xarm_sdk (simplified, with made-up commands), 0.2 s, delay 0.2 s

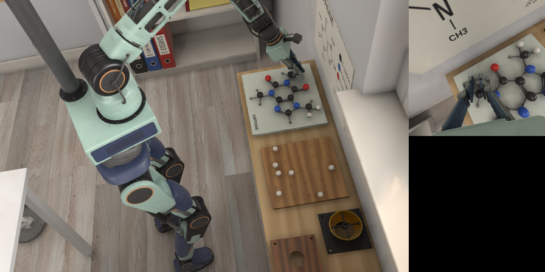R 646 -3 50, 37 -27 -89, -60 -80 -1, 16. Base. Camera 30 -906 1260, 13 57 -81, 88 -44 -16
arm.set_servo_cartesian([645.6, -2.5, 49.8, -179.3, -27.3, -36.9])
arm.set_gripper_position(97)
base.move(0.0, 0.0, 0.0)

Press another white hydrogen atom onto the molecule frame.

arm.set_servo_cartesian([642.9, -2.4, 33.6, -179.3, -27.2, -36.9])
arm.set_gripper_position(0)
base.move(-0.1, -0.1, 0.0)
